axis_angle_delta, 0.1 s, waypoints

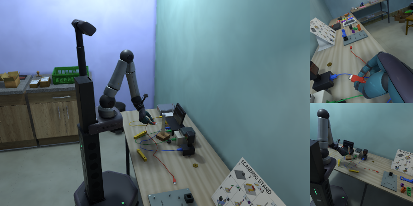R 337 -180 177, 55 -58 -60, -72 -69 0, 3, tips 17 35 124, 16 60 125, 7 45 63, -10 43 56, -22 42 51. Base. Camera -429 -1578 1096, 44 79 -43, 88 -48 2

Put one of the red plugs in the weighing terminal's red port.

position: 4.4 7.6 -2.8; rotation: 0.07 0.10 0.99 11.2; gripper: 0.0; thumb: 0.4 3.1 -1.5; index: 0.6 -3.1 -1.6; middle: 0.0 0.0 0.0; ring: 0.0 0.0 0.0; little: 0.1 0.0 0.0
base: 0.0 0.0 0.0
